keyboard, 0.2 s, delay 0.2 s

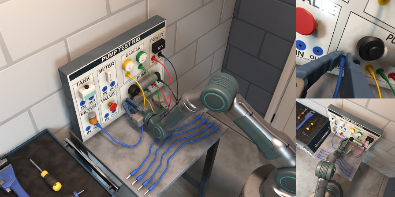R -100 1094 1057, -66 8 74, 74 -10 67, 12. Base. Camera 2057, 0 71 70, 100 0 0

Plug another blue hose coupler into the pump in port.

> d5 r1 s4 z15
